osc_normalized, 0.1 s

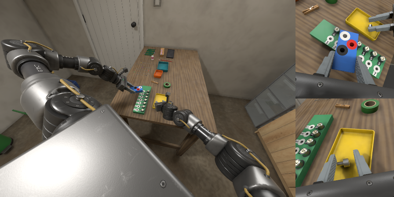R 507 336 30, 46 68 -57, 82 -57 0, 39. L 407 516 104, 56 -38 -74, -56 -83 0, 45. Camera 105 57 610, 47 47 -75, 71 -70 0

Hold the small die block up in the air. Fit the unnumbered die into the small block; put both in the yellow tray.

[0.000, 0.000, 0.000, 0.000, 0.000, 0.000, -0.16, 0.000, 0.000, 0.000, 0.000, 0.000, 0.000, 0.37]
